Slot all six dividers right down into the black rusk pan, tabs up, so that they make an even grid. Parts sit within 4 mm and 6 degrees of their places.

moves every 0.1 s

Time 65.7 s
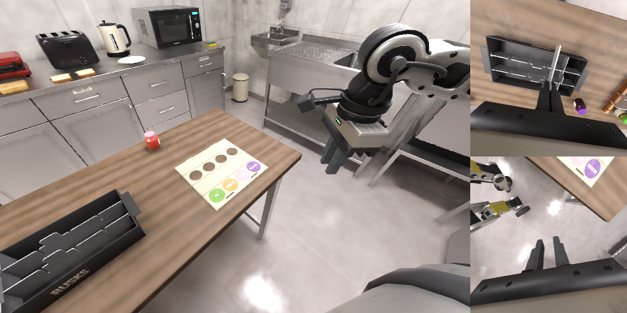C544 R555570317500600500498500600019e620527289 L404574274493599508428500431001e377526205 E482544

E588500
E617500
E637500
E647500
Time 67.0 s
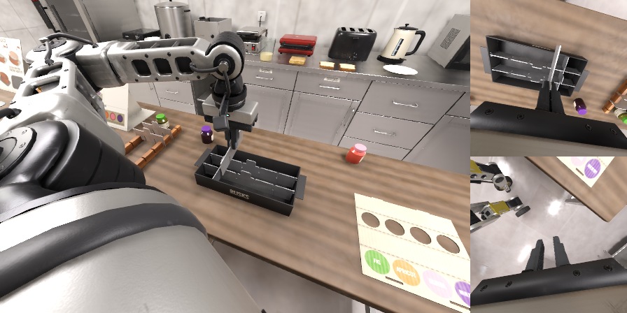C544 R602570219500600500591500541019e603527148 L503574340504599510408500539001e429526337 E548544

hold
hold
L503503504
L506506509
L509509514
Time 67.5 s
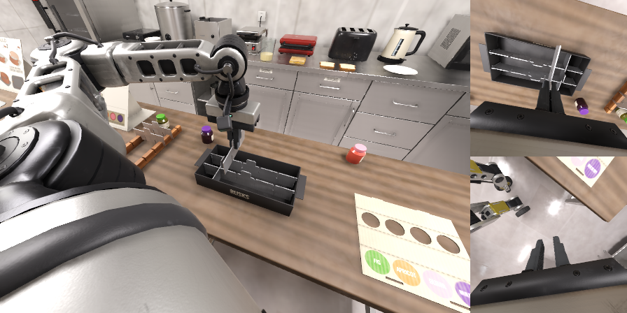C544 R602570219500600500591500541019e603527148 L504576342504599510408500538001e430526338 E548544

L511510517
L510509514
L506506509
L503502505
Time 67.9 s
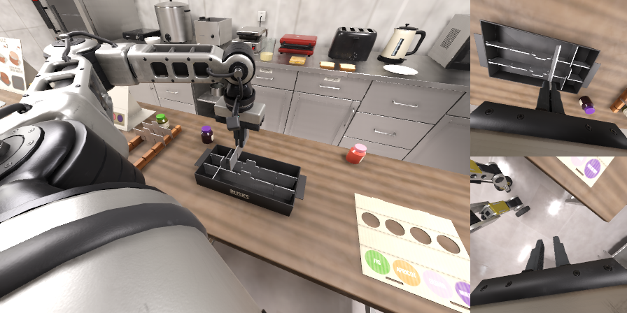C544 R602570219500600500591500541019e603527148 L508580348504599510408500539001e434526340 E548544

hold
hold
L500500500
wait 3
L500508499
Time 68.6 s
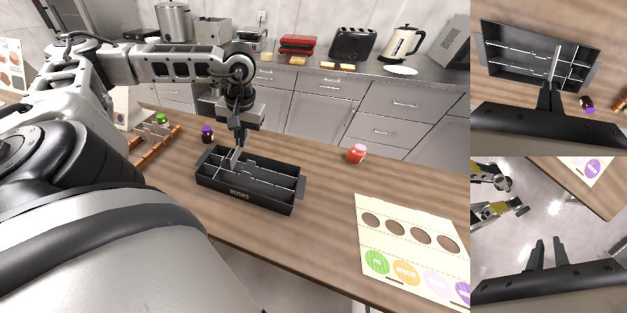C544 R602570219500600500591500541019e603527148 L509580348504599510408500539001e434526340 E548544

L500517499
L499523499
L499525499
L500520499
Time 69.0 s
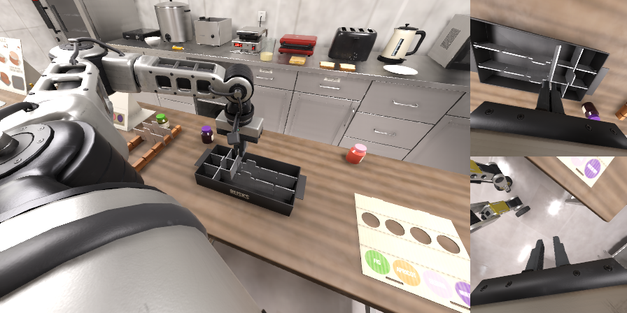C544 R602570219500600500591500541019e603527148 L508590348504599510408500538001e434527341 E548544

L500513499
L500509499
L499507498
L499507497
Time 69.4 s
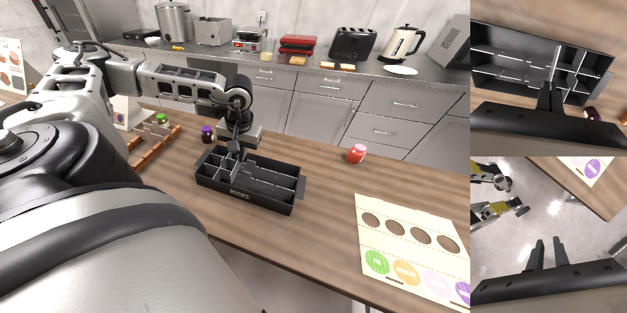C544 R602570219500600500591500541019e603527148 L508594347504599510408500539001e435528341 E548544

L499507497
L499507498
L500508500498500501500
L500509502495500502500
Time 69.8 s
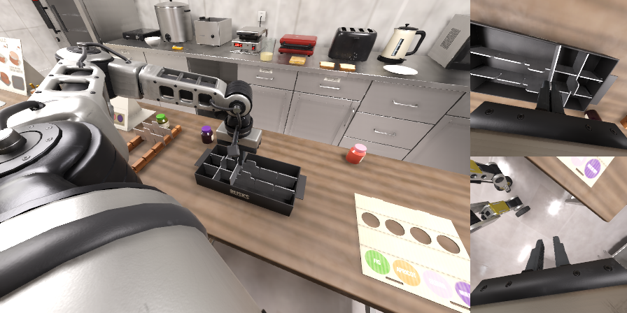C544 R602570219500600500591500541019e603527148 L508597347503600508408500539001e435529341 E548544

L501510503493500503500
L501512503494500502500
L501514502496500501500
L500515501
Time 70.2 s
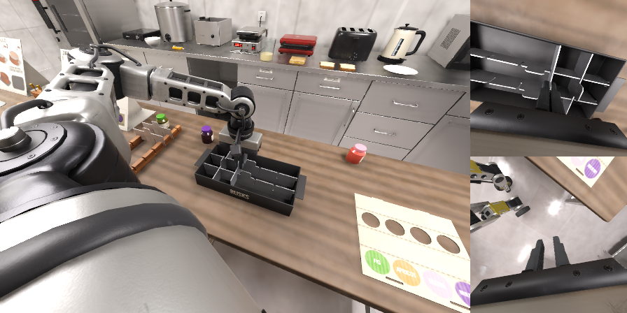C544 R602570219500600500591500541019e603527148 L508603348500600500408500538001e438530342 E548544

L500514500
L500511500
L501508500
L500504500
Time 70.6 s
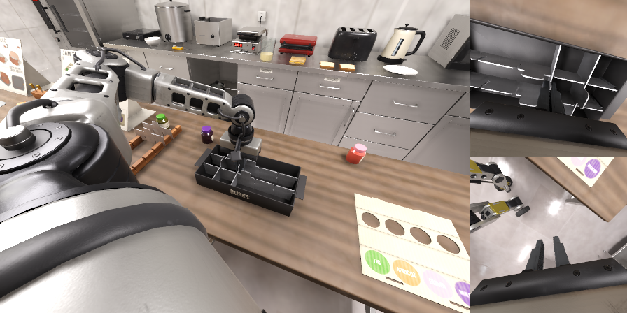C544 R602570219500600500591500541019e603527148 L508607348500600500408500538001e440531343 E548544

hold
hold
L500501500500500500515
L500500500
Le501497501
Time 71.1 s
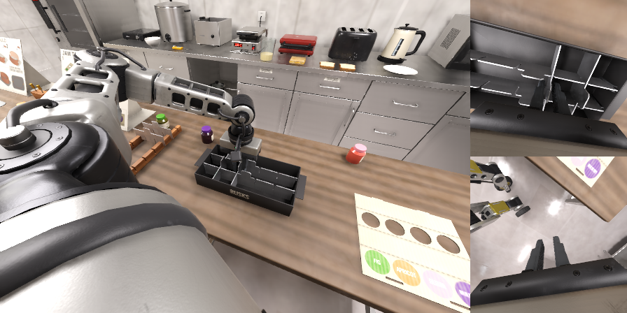C544 R602570219500600500591500541019e603527148 L508607348500600500408500538016e440531343 E548544

hold
hold
hold
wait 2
L500491500
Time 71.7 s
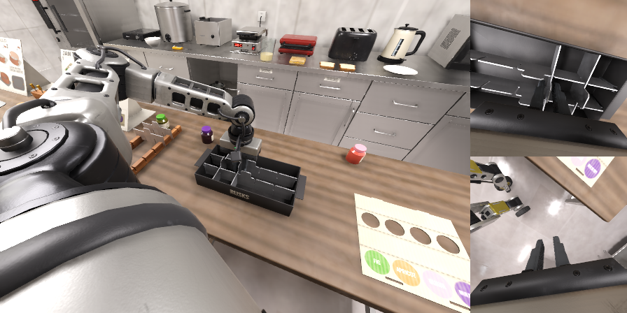C544 R602570219500600500591500541019e603527148 L508607348500600500408500538016e440530343 E548544

L499480500500499500504
L497466501500498500500
L492459504500496500503
L475466513499487501500
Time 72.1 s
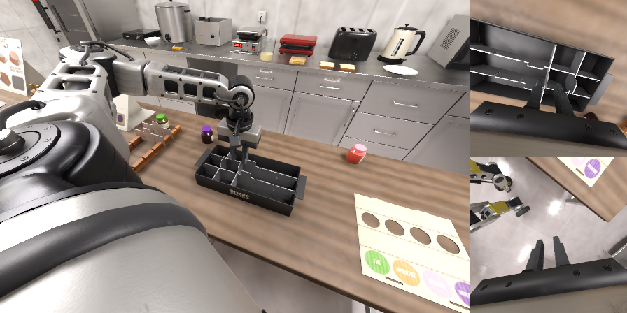C544 R602570219500600500591500541019e603527148 L507594349501600501406500535023e435528341 E548544

L458479522499477501504
L449489527500472500500
L447493528500472500503
L447495528500472501500
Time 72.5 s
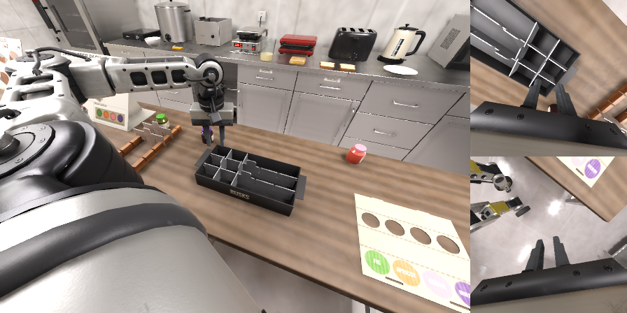C544 R602570219500600500591500541019e603527148 L487587360500600500400500498030e420530331 E548544

L447497528500471501503e478510476
L447500528500471500500
L447502528500471500500
L447504528500471501500
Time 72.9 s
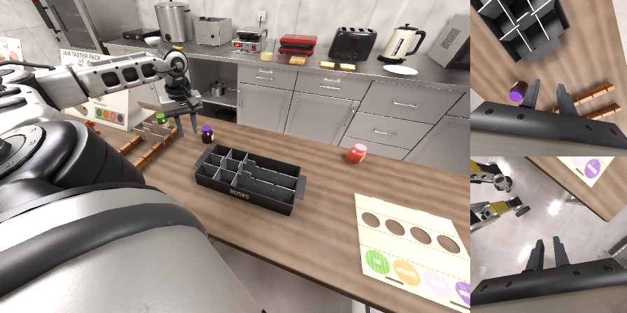C544 R602570218500600500591500541019e603527148 L463587372501600499411500455033e411533322 E548544

L447506528500472501504
L447507528501472501500e496504494
L449508528501472501500
L453509526501474500500
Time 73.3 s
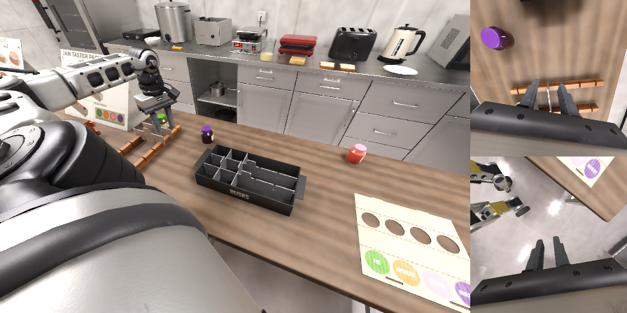C544 R602570219500600500591500541019e603527148 L440590384500600499438500422037e409534319 E548544

L458508522500477500500
L470506516500483501500
L482504511501490501503
L492502506501496501500
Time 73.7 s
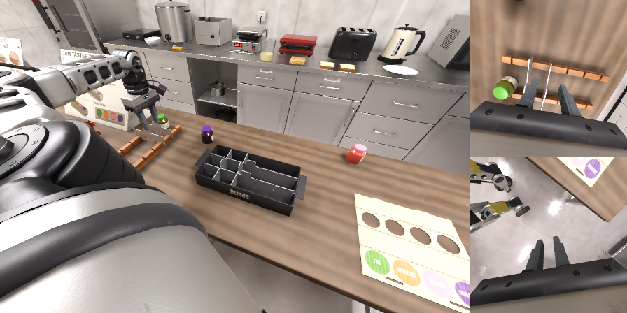C544 R602570218500600500591500541019e603527147 L426592392500600499461500408040e411533321 E548544

L497500502
L500500501500500500500
hold
hold
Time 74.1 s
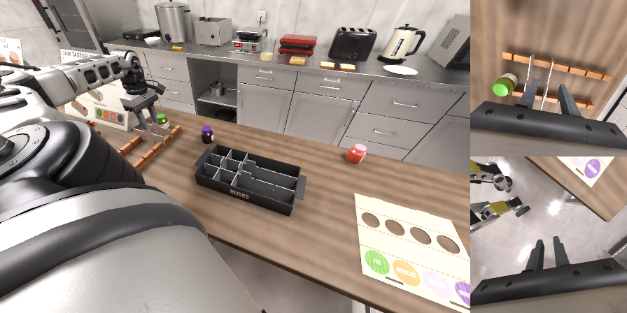C544 R602570218500600500591500541019e603527148 L425593392500600500462500408040e411533322 E548544

hold
hold
L495508502500500500492
L491516503500499500480
L487523504
